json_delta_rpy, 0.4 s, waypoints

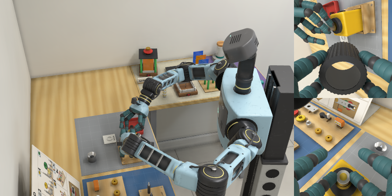R 512 -23 162, 46 68 -57, 83 -56 0, 39, tips 19 -28 131, 19 28 131, -19 16 131, -19 -15 131. L 509 122 222, 20 -74 -64, 2 66 -75, 39, tips 18 27 130, 19 -28 130, -19 -26 130, -19 26 131. Base. Camera 379 1243 1302, 3 -79 -61, -100 -3 -1

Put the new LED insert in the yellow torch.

{"right": {"position": {"x": -0.6, "y": -0.3, "z": -6.6}, "grip": 0.36, "index": {"index_x": 0.0, "index_y": 0.6, "index_z": 0.3}, "middle": {"middle_x": 0.0, "middle_y": -14.6, "middle_z": -5.3}, "ring": {"ring_x": 0.0, "ring_y": 14.9, "ring_z": -5.9}}, "left": {"position": {"x": -0.1, "y": 0.2, "z": 0.1}, "grip": 0.21, "thumb": {"thumb_x": -0.7, "thumb_y": -12.0, "thumb_z": -3.0}, "index": {"index_x": 1.0, "index_y": 19.0, "index_z": -6.0}, "middle": {"middle_x": 1.0, "middle_y": 17.0, "middle_z": -5.0}, "ring": {"ring_x": 2.0, "ring_y": -16.0, "ring_z": -5.0}}}
